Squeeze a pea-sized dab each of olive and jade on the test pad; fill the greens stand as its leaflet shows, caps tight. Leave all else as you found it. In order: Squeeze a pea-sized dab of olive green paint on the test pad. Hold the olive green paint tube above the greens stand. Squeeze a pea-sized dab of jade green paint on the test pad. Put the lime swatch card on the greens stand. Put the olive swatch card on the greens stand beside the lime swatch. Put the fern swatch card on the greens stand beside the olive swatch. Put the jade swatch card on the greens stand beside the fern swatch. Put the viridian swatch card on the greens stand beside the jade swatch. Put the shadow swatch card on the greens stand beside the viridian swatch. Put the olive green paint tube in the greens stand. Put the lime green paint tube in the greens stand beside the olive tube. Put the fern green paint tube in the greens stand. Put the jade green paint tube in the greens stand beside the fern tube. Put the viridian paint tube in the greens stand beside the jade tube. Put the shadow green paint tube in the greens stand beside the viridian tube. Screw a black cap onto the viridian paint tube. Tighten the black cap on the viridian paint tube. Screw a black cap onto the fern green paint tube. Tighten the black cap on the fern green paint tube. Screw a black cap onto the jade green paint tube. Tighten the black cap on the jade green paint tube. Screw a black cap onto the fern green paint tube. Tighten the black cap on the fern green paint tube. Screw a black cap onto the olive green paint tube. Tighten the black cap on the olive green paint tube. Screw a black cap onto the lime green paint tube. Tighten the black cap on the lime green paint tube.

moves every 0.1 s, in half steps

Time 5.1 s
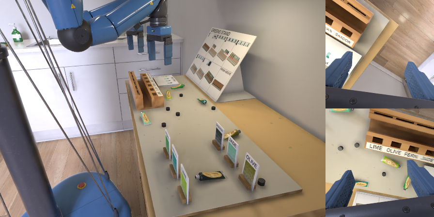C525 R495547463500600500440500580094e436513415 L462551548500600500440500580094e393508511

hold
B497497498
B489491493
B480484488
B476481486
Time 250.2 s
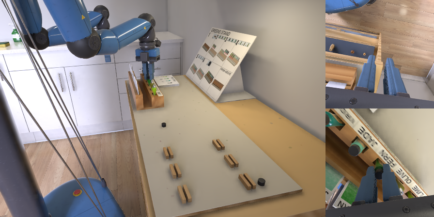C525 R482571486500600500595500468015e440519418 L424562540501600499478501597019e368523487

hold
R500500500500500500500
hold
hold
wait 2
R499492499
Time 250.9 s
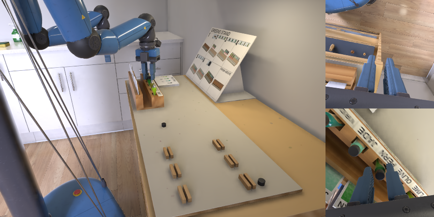C525 R482571486500600500595500468025e440519418 L424562540501600499478501597019e368523487

R500484497500496500500
R503478489500484500500
R504476479500470500500
R506480463500448500500
R509484449500428500500
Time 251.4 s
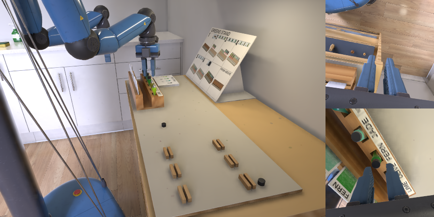C525 R483566483500600500599500485025e439520415 L424562540501600499478501597019e368523487

R513486439500412500500
R515488432500402500500
R515492429499398501500
R515496429499396499500
R515498429499396499500
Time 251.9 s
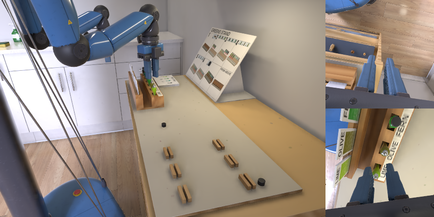C525 R487563463500600501568499573025e434522405 L424562540501600499478501597019e368523487

R514502428497396500500
R515504429500400500500
R515504429500402500500
R515504432499402499500
R515504432499400499500
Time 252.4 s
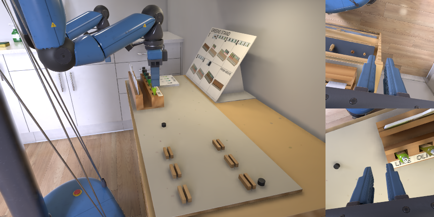C525 R491564444500600501480499598025e428523397 L424562540501600499478501597019e368523487

R514508434499400499500
R513512437499402499500
R513522439497402500500
R513530442499402499500
R511538445499400499500
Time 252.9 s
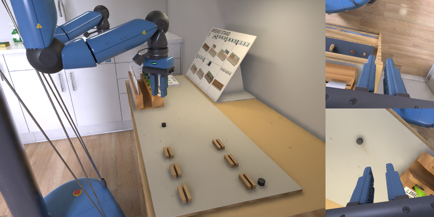C525 R495568428500600500414500551025e423523394 L424562540501600499478501597019e368523487

R511544448499400499500
R510542453499408499500
R509536461499422499500
R506526472499442499500
R503516480500464500500
